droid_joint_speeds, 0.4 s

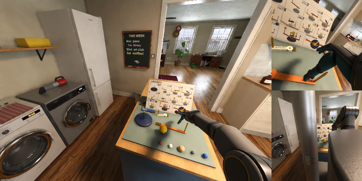R joints 21 18 24 101 -31 17 54, 602 8 982, 23 25 -94, 90 -42 11, 81, tips 13 -10 103, 20 89 104, 5 90 105. Torso joints 496. Base. Head 17 29. Camera 26 186 1495, 84 26 -48, 30 -95 0

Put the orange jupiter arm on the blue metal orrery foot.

[0.26, 0.07, 0.35, -0.03, 0.25, 0.05, -0.47, 0.22, 0.000, 0.029, 0.003, 0.000, -0.040, 0.004, 0.000, -0.032, 0.000, 0.000, 0.000, 0.000, 0.000, 0.00, 0.00]
